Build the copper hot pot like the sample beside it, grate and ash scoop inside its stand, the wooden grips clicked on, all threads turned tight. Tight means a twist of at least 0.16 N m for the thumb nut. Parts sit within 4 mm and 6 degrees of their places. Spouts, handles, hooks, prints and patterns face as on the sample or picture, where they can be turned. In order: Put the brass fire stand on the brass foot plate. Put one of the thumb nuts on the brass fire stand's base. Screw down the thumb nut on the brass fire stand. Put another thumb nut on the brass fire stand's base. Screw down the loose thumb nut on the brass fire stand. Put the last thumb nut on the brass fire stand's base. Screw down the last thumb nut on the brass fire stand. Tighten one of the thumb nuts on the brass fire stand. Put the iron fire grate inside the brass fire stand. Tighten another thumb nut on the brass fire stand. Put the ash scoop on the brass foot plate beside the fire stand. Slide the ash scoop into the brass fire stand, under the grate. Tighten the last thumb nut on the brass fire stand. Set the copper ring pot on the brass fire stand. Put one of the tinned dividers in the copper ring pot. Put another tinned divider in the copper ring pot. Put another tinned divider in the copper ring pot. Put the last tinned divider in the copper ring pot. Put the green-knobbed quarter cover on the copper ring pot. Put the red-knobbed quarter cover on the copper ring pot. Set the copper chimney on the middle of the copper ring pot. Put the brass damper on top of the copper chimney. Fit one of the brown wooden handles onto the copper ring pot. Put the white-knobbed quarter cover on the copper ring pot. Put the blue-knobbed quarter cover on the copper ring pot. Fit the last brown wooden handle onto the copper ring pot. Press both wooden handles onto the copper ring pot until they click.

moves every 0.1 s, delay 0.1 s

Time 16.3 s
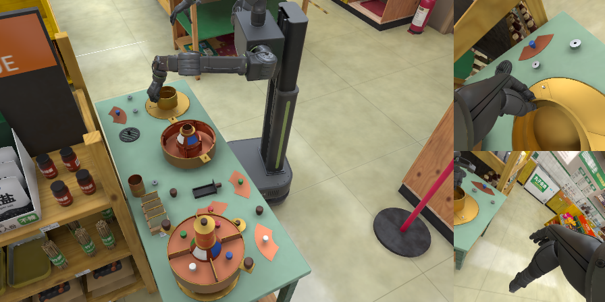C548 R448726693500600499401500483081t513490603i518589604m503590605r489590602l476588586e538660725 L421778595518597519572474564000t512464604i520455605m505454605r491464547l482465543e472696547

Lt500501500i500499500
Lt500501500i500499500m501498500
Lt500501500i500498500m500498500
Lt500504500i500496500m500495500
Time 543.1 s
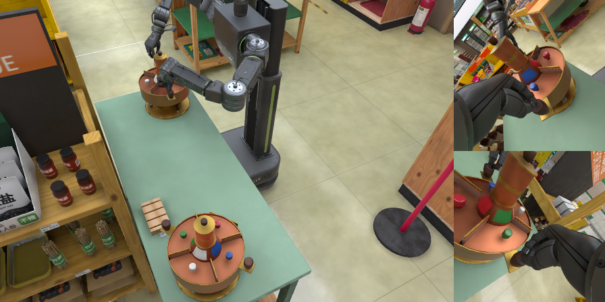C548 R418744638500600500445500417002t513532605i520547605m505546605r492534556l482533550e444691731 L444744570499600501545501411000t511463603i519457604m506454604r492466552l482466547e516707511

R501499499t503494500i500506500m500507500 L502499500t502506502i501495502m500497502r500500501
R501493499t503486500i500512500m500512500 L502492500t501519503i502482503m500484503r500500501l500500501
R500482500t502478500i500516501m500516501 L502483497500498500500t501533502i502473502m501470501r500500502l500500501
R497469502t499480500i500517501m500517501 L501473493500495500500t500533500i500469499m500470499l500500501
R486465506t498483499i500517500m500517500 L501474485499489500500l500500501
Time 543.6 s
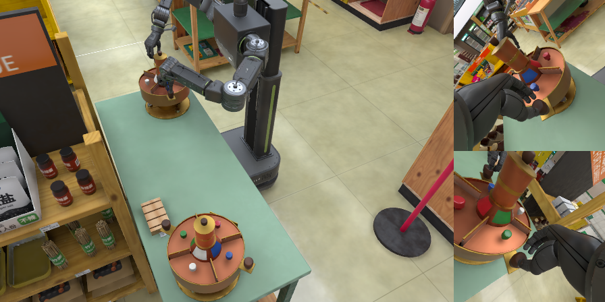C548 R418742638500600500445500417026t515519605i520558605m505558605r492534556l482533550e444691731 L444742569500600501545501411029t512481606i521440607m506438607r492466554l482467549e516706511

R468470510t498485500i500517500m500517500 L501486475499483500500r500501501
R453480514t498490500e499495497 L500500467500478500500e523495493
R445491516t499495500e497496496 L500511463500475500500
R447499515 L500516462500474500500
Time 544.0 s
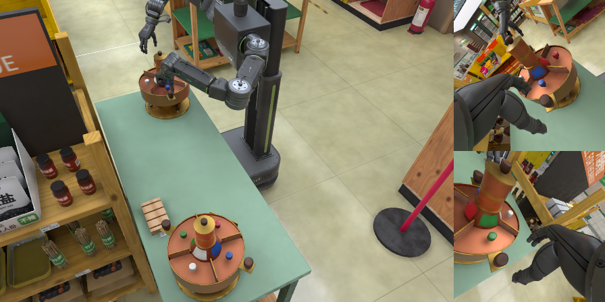C548 R410732641500600500445500417067t513499605i520579606m505579606r492534556l482533550e445689732 L444737563500600500558500419070t512502605i520420605m506420605r492466555l482467549e521704509

R455504514500500500500 L500519462500474500500
R466508511 L500520462500475500500
R478510507 L500522463500475499500
R488510504 L500522466499477500500
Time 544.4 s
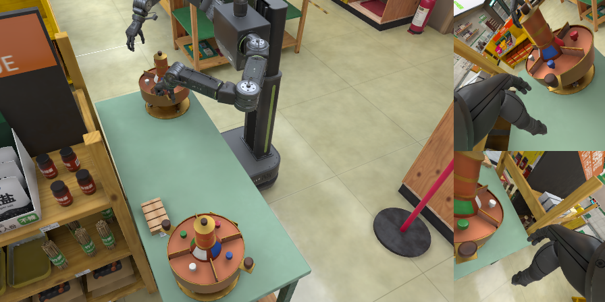C548 R394733646501600500445500417070t513498604i520580606m505580606r492534556l482533550e443689730 L443743549500600501581500442070t512502605i520420605m506420605r492467555l482467549e530705507

L500522470499480500500
L501520477499484500500
L501518484500489500500
L501513491500493500500
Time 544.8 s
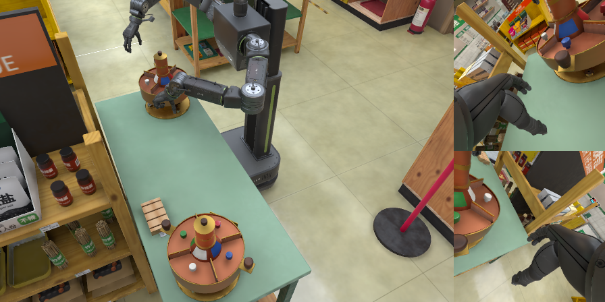C548 R391735646500600500445500417070t513498604i520580606m505580606r492534556l482533550e442689730 L442749540501600500591499459070t512502605i520420605m506420605r492467555l482467549e534706507

hold
hold
L501501500
hold
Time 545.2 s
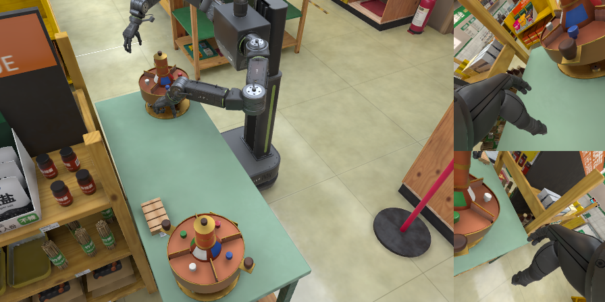C548 R391735646500600500445500417070t513498604i520580606m505580606r492534556l482533550e442689730 L442753538501600500594499465070t512502605i520420605m506420605r492467555l482467549e535707507

hold
hold
hold
hold
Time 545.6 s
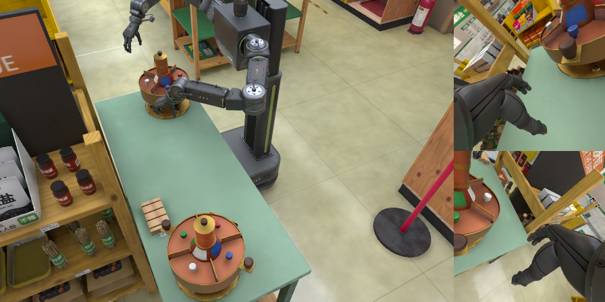C548 R391735646500600500445500417070t513498604i520580606m505580606r492534556l482533550e442689730 L442753538501600500594499465070t512502605i520420605m506420605r492467555l482467549e535707507

hold
hold
hold
hold
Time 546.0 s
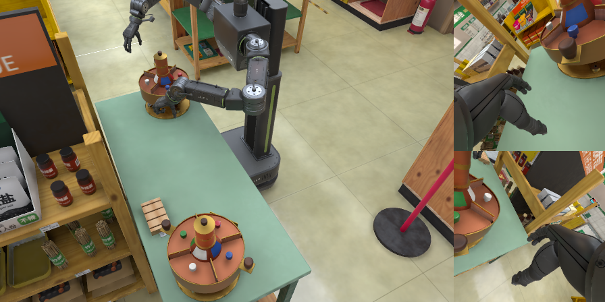C548 R391735646500600500445500417070t513498604i520580606m505580606r492534556l482533550e442689730 L442753538501600500594499465070t512502605i520420605m506420605r492467555l482467549e535707507

done
